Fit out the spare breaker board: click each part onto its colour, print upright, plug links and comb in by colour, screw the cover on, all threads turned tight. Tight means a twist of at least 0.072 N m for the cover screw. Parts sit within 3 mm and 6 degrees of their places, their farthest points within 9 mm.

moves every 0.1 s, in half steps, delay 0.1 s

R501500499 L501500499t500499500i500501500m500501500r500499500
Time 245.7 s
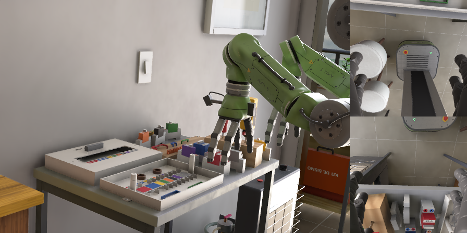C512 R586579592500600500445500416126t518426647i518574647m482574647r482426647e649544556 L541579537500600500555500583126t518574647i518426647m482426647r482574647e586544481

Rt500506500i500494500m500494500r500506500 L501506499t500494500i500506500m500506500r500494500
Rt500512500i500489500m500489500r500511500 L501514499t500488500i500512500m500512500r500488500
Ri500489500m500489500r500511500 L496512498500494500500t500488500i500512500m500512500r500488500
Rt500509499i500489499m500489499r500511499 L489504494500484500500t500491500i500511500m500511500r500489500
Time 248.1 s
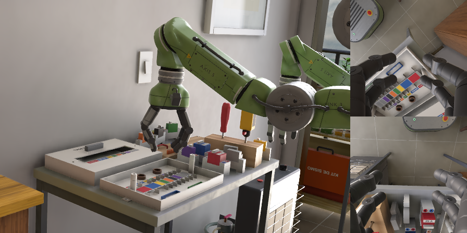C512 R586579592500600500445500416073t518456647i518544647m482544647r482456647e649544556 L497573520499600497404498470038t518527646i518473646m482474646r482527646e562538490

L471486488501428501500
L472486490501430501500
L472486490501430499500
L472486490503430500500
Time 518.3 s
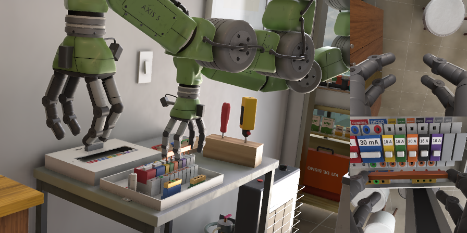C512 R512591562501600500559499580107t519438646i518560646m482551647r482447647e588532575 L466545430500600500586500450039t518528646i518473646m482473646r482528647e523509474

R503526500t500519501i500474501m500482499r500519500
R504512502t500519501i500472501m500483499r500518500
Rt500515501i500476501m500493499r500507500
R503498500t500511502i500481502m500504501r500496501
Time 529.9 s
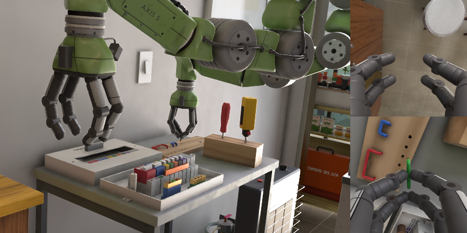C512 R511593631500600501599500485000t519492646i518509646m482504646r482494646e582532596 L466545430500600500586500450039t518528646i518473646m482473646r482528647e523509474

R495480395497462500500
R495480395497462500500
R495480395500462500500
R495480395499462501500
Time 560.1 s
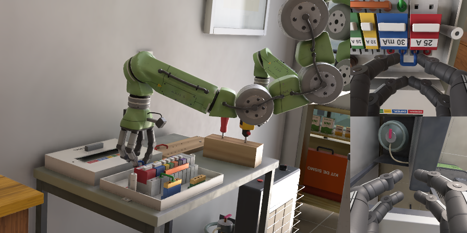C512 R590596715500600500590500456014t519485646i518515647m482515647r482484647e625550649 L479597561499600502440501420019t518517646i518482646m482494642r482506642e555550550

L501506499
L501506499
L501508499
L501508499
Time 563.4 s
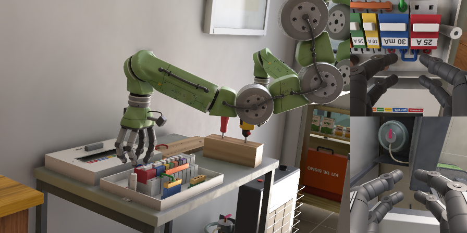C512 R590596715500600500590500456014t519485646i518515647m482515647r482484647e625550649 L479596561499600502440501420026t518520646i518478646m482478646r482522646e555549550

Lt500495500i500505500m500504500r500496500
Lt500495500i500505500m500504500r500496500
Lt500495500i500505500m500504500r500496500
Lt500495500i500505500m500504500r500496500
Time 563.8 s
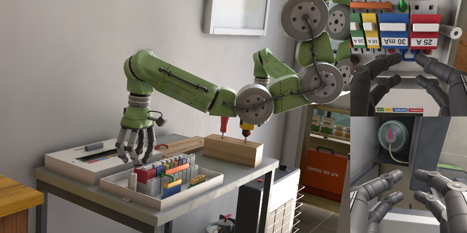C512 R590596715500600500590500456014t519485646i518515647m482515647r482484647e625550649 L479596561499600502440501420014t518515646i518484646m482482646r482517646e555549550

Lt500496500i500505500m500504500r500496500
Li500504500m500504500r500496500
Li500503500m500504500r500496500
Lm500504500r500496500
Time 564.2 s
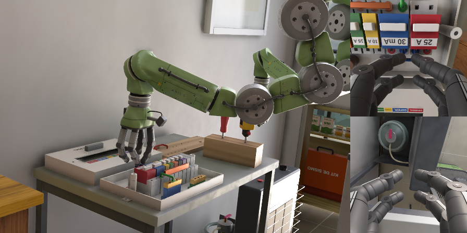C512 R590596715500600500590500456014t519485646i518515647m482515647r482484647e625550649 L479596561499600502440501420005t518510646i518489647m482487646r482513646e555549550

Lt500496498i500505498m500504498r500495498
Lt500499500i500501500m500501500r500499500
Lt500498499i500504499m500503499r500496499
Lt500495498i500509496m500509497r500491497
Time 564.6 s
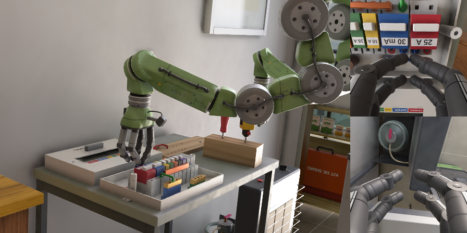C512 R590596715500600500590500456014t519485646i518515647m482515647r482484647e625550649 L479596561499600502440501420000t518508646i518492646m482490645r482509646e555549550

Lt500501501i500498501m500500501r500500501
Li500497501
hold
L501500499
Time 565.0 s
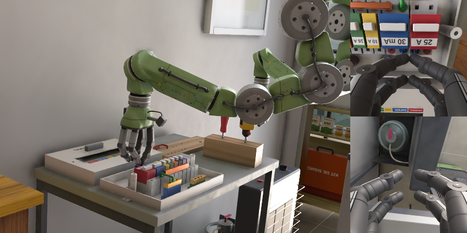C512 R590596715500600500590500456014t519485646i518515647m482515647r482484647e625550649 L479596561499600502440501420002t518509647i518491646m482491646r482509647e555549550

L504506499
L506510497
L506516497t500501500
L506520497
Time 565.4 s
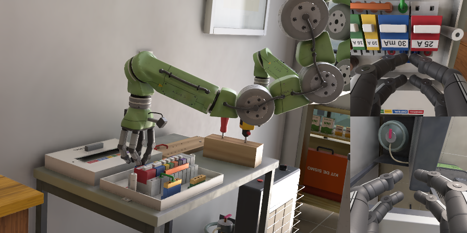C512 R590596715500600500590500456014t519485646i518515647m482515647r482484647e625550649 L480597561499600502440501420000t518507646i518493645m482491647r482509647e555550550

L506522497t500503501i500497501
L506524497i500496502
L506524497t500505502i500495503
Li500493504
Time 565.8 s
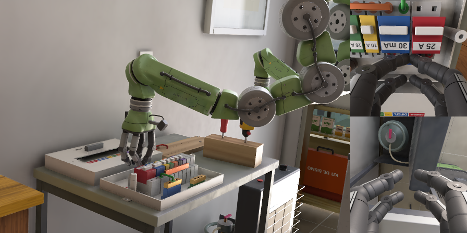C512 R590596715500600500590500456014t519485646i518515647m482515647r482484647e625550649 L480598561498600501440500420000t518507645i518495643m482491647r482509647e555551550

Lt500505503i500492505
Lt500506503i500490506
L503520495t500511503i500485506m500496500r500504500
L502508496t500518503i500477506m500491500r500510500
L499494496t500526502i500469505m500487500r500513500
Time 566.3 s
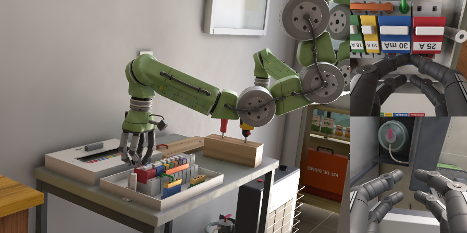C512 R590596715500600500590500456014t519485646i518515647m482515647r482484647e625550649 L480598561499600501440501420000t518509645i518494644m482488646r482512647e555551550

L499486496t500527502i500467504r500511500
L500484497t500516501i500482501
L501484499t500497499i500503498
Lt500490499i500511498
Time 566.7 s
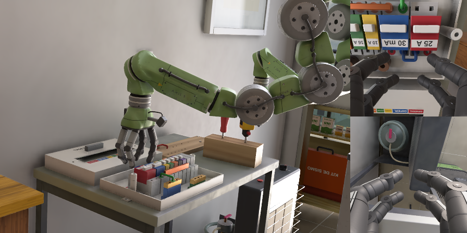C512 R589596715500600500590500456014t519485646i518515647m482515647r482484647e625550649 L480595561499600502440501420050t518533647i518466648m482477647r482522647e555549550

hold
Lt500495500i500506499
hold
hold
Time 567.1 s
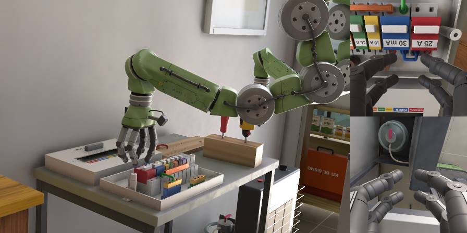C512 R590596715500600500590500456014t519485646i518515647m482515647r482484647e625550649 L480595561499600502440501420031t518523647i518476647m482477647r482523647e555549550

L501484499t500503500i500497500m500497500r500503500
L503472506t500509500i500492500m500491500r500509500
L507478534t500514500i500486500m500486500r500514500
L513496566t500517500i500483500m500482500r500518500
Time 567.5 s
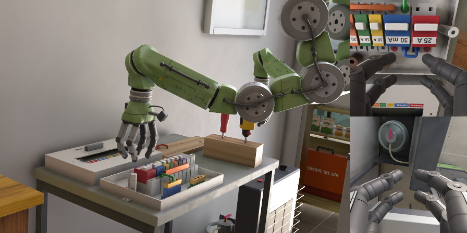C512 R590596715500600500590500456014t519485646i518515647m482515647r482484647e625550649 L480592564499600502440501420045t518531647i518470647m482470647r482530647e555548551

L516508587t500516500i500482500m500482500r500518500
L517512597t500511500
L515512601500498500500i500493500
L517512603
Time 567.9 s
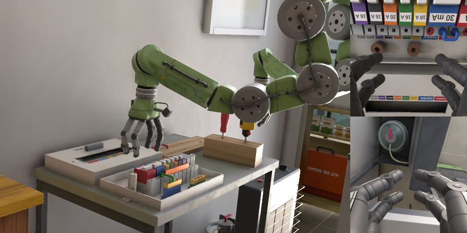C512 R590596715500600500590500456014t519485646i518515647m482515647r482484647e625550649 L483594584499600501440500420077t518547647i518453647m482453647r482547647e554550557

L518510604
L518508604
L518506604501500499500
L518504604
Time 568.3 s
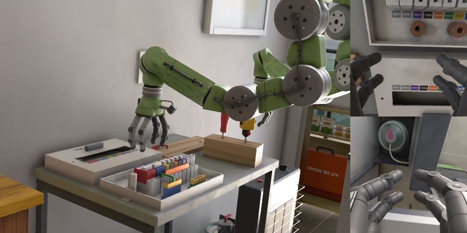C512 R590596715500600500590500456014t519485646i518515647m482515647r482484647e625550649 L487596607500600500440500420078t518547647i518453647m482453647r482547647e550551565

L517502606
L517500606
L517500603500500500500
L517504597
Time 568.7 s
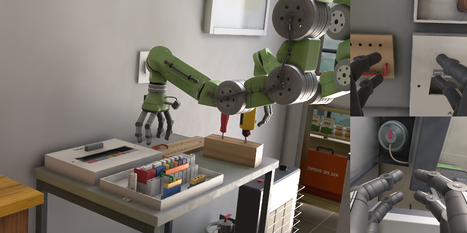C512 R590596715500600500590500456014t519485646i518515647m482515647r482484647e625550648 L490597630500600499441500420078t518547647i518453647m482453647r482547647e545549578

L515512589
L511520573
L507524544
L503526519
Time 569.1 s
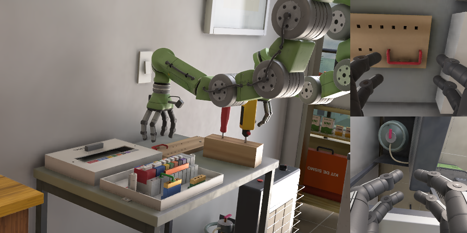C512 R590596716500600500590500456014t519485646i518515647m482515647r482484647e625550648 L493601646500600499440499420078t518547647i518453647m482453647r482547647e543547588

L500516503
hold
L499500496
hold
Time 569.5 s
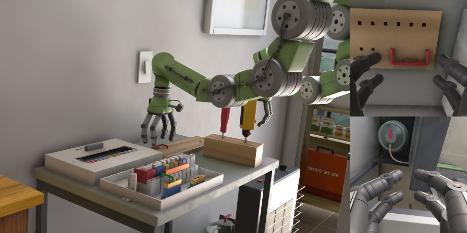C512 R590596715500600500590500456014t519485646i518515647m482515647r482484647e625550648 L493603647500600500440500420078t518547647i518453647m482453647r482547647e543548588

hold
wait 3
L502498496
hold
L500498497
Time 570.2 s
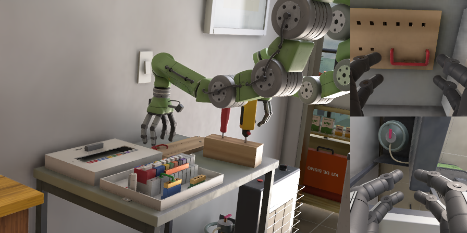C512 R590596715500600500590500456014t519485646i518515647m482515647r482484647e625550648 L493603646500600500440500420078t518547647i518453647m482453647r482547647e543548588

L500498497
hold
L500500497
L500508497
L500518497
L499522496
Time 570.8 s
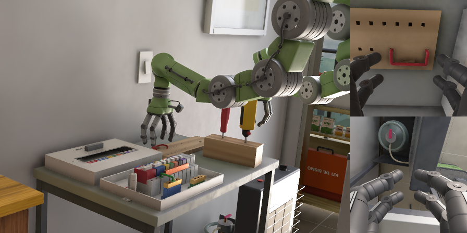C512 R590596715500600500590500456014t519485646i518515647m482515647r482484647e625550648 L493604646500600500440500420078t518547647i518453647m482453647r482547647e543549588

L500520497
L500510497
hold
L500498497
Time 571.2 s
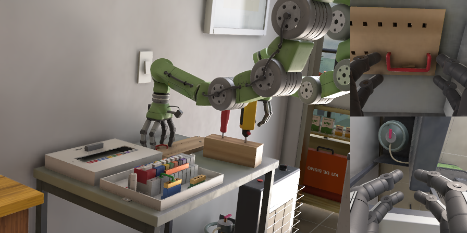C512 R590596715500600500590500456014t519485646i518515647m482515647r482484647e625550648 L493608646500600500440500420078t518547647i518453647m482453647r482547647e543550587

hold
Lt500497500i500502500m500503500r500498500
Lt500492500i500508500m500508500r500492500
Lt500488500i500512500m500512500r500488500
Lt500489500i500512500m500512500r500488500
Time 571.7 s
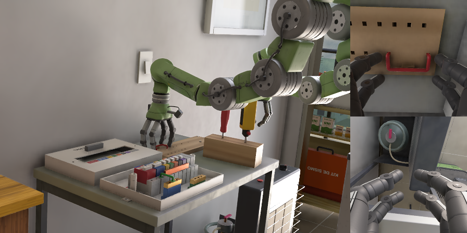C512 R590596715500600500590500456014t519485646i518515647m482515647r482484647e625550648 L493608646500600500440500420065t518540647i518459647m482459647r482542647e543550587

Lt500498500i500502500m500502500r500497500
Lt500496499i500508499m500505499r500495499
Lt500490498i500516497m500512497r500488497
Lt500486497i500522496m500518496r500483496
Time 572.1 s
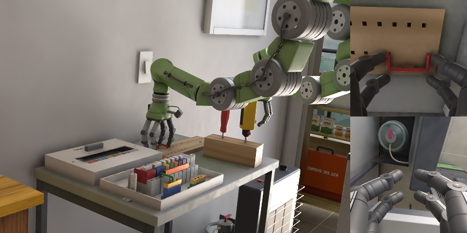C512 R590596715500600500590500456014t519485646i518515647m482515647r482484647e625550648 L493608646500600500440500420061t518538647i518461647m482467646r482533646e543550587

Li500521496
Lt500481497i500526495m500513498r500487498
Lr500492499
Lm500505499r500495499
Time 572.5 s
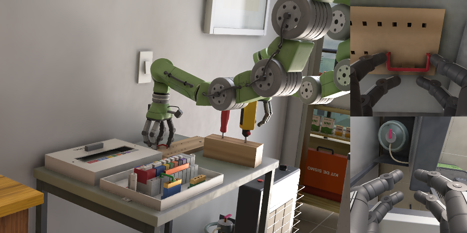C512 R590596715500600500590500456014t519485646i518515647m482515647r482484647e625550648 L493608646500600500440500420059t518537647i518462646m482484643r482517643e543550587

hold
L501498499t500484496i500524495m500499500r500501500
L501484499t500484497i500523496m500497501r500503501
L500468497t500485497
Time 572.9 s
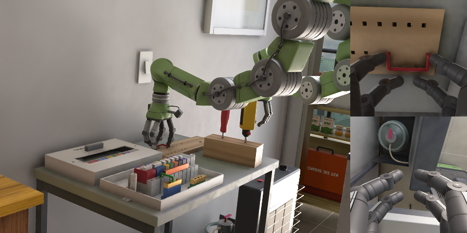C512 R590596715500600500590500456014t519485646i518515647m482515647r482484647e625550648 L493607646500600500440500420059t518536647i518461647m482485642r482516642e543549588

L496454487
L490450471t500485497i500524495
L482456447t500484497i500525495m500501500r500499500
L473464428
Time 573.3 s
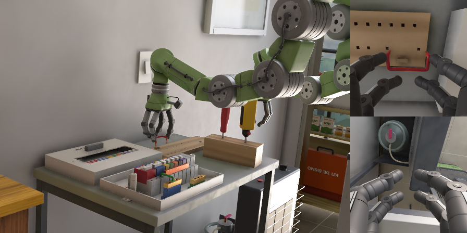C512 R590596715500600500590500456014t519485646i518515647m482515647r482484647e625550648 L490597640500600500440500420059t518536647i518461647m482483643r482517643e543547584

L467474412
L464480406499502499500
L465484400
L469484399t500505502i500493503m500485504r500514504
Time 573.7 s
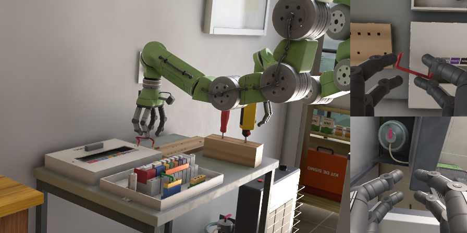C512 R590596715500600500590500456014t519485646i518515647m482515647r482484647e625550648 L483593621500600501440501420022t518522644i518483643m482484643r482516643e542547575

L475486397i500486504
L484490415m500487503r500513503
L493494456
hold
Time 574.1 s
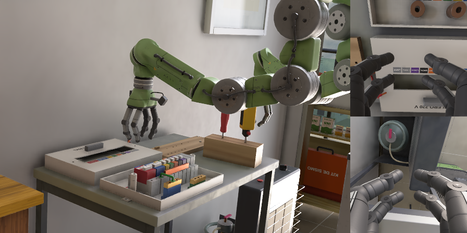C512 R590596715500600500590500456014t519485646i518515647m482515647r482484647e625550649 L479590605500600501440501420044t518530647i518470646m482470647r482530647e543547567

Lt500501500
L501500499500500500500
L501498499
hold
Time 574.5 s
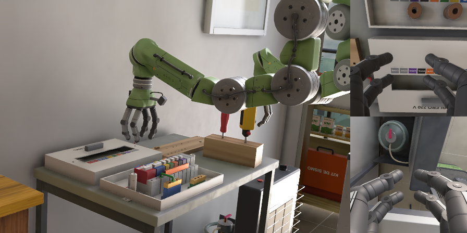C512 R590596715500600500590500456014t519485646i518515647m482515647r482484647e625550649 L479590605501600500440501420045t518531647i518469646m482470647r482531647e543547567

Lt500498500i500501500m500501500r500499500
L501498504500506500500t500493500i500506500m500507500r500493500
L501498516499516499500t500488500i500512500m500512500r500488500
L500496533497532497500t500489500i500512500m500512500r500488500
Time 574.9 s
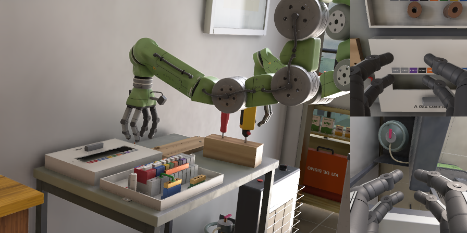C512 R590596715500600500590500456014t519485646i518515647m482515647r482484647e625550648 L479590606501600500436501424035t518525647i518474647m482475647r482526647e542546568

L499494547496546496500t500496499i500505499m500505499r500494499
L498494555495556497500t500499500i500501500m500501500r500499500
L498492564495562497500t500498499i500502499m500503499r500497499
L498490566493566498500t500492498i500510497m500510497r500490497
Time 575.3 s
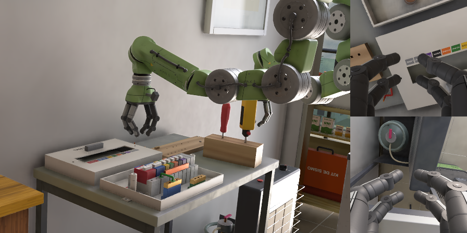C512 R590596715500600500590500456014t519485646i518515647m482515647r482484647e625550648 L478589618503600495411501454023t518520646i518480646m482480646r482520646e538540576

L499490568493568498500t500487496i500517494m500518494r500483494
L500492567493568498500t500500501i500500501m500499501r500500501
L499492568493566501500
L498492566493566501500
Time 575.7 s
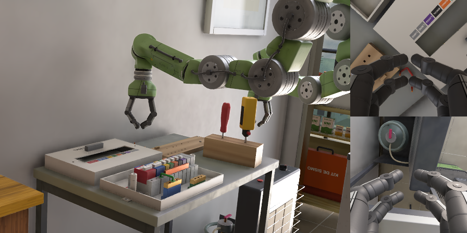C512 R590596715500600500590500456014t519485646i518515647m482515647r482484647e625550648 L477588633500599487400501503012t518515646i518487645m482487645r482513645e534532588

L499490565494566503500
L499490565494566505500
L499492565494566505500r500501500
L501492561496562504500
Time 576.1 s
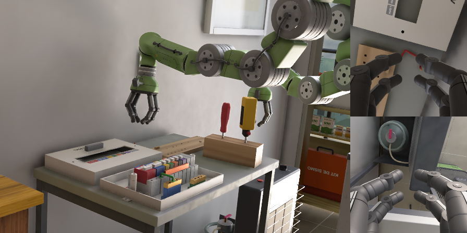C512 R590596715500600500590500456014t519485646i518515647m482515647r482484647e625550648 L477586647491598484413501550018t518517647i518483646m482482647r482517647e533525599

L501492552497556505500
L501494540497542505500
L499494525498528504500
L499496511501516501500e501504507
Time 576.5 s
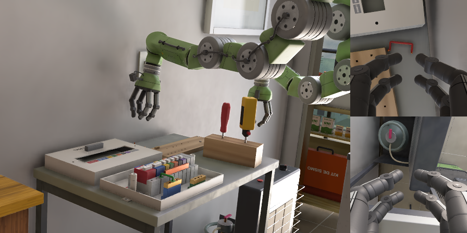C512 R590596715500600500590500456014t519485646i518515647m482515647r482484647e625550648 L476585657483597485434501575018t518517647i518483646m482482647r482517647e534522605

L501498501e500510503
hold
hold
L500498497500500500500
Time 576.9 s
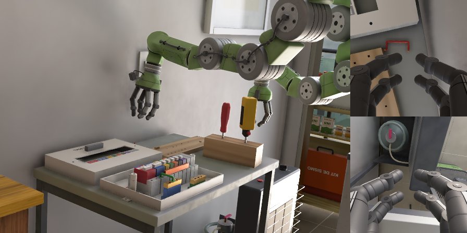C512 R590596715500600500590500456014t519485646i518515647m482515647r482484647e625551648 L476585658483597486436500577018t518517647i518483646m482482647r482517647e534523605

hold
hold
Re499496501 L502500496e499502501
R500496497 L502502496
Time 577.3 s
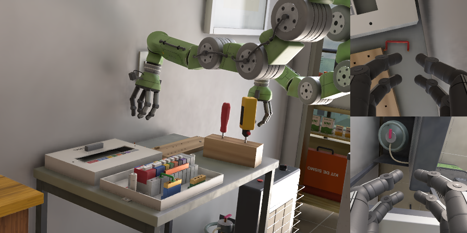C512 R590596715500600500590500456014t519485646i518515647m482515647r482484647e625550648 L476585658483597486436500577018t518517647i518483646m482482647r482517647e534523605

L502508496
Re497508505 L502516496e499516501
Re497514505 L500522497e499526501
Re497518508 L500530497e498532504
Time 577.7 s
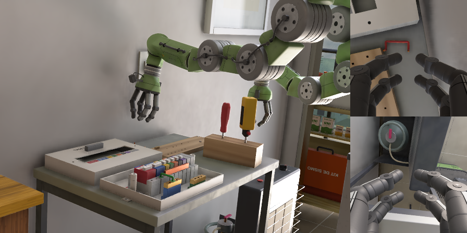C512 R590596715500600500590500456014t519485646i518515647m482515647r482484647e625552649 L476589658483597485436500577018t518517647i518483646m482482647r482517647e534527605

Re497514508 L500532497e498532504
Re497510508 L502536496e500532503
Re497508505 L502530496e500526503
Re497506505 L502522496e500518503
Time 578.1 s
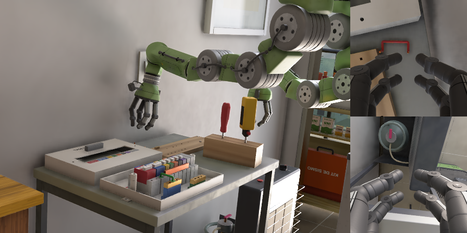C512 R590596716500600500590500456014t519485646i518515647m482515647r482484647e624554649 L476596658483597485436500577018t518517647i518483646m482482647r482517647e534533605

Re497504505 L502510496e500512503
L502506496e499514501
L502510496e499514501
L500510497e499510501
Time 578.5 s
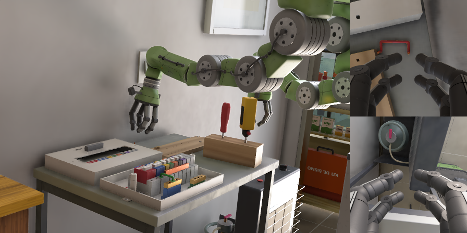C512 R590596715500600500590500456014t519485646i518515647m482515647r482484647e624555650 L476599658483597485436500577018t518517647i518483646m482482647r482517647e534537605

L500506497e497506503
L500504497
hold
hold
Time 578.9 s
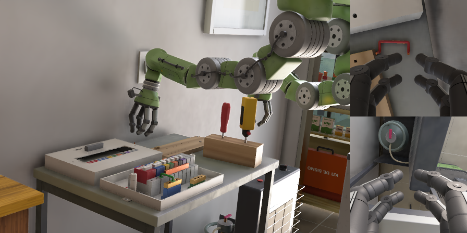C512 R590596715500600500590500456014t519485646i518515647m482515647r482484647e624556650 L476600658483597486436500577018t518517647i518483646m482482647r482517647e534538605

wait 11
L502508496
L502520496
L500526494
L499526496
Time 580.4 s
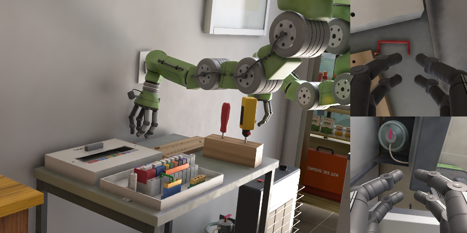C512 R590596715500600500590500456014t519485646i518515647m482515647r482484647e624556650 L476603658483597485436500577018t518517647i518483646m482482647r482517647e534539605

L500528494
L502528496
L502524496
L502520496
